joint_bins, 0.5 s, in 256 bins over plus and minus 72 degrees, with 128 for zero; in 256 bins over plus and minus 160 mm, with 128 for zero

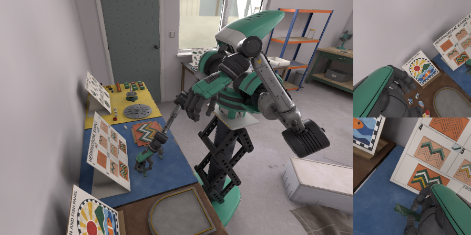R joints 40 2 -62 62 4 -55 73, 544 71 36, 4 20 -98, 99 -13 1, 4, tips 18 33 107, 18 58 108, 6 45 63, -10 41 57, -22 42 51. L joints 69 74 -19 114 85 -105 26, 388 340 549, 0 0 -100, -99 11 0, 35, tips 15 -22 124, 21 -71 126, 4 -72 125, -12 -73 121, -28 -74 109. Torso joints 385. Base. Camera 633 751 837, -31 -78 -55, -94 35 3

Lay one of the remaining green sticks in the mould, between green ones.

106 163 134 179 113 103 150 0 128 128 128 128 128 128 128 128 128 128 128 128 128 128 128 128 128 128 128 128 128 128 94 128 128 128 128 128 128 128 128 128 128 128 128 128 128 128 128 128 128 128
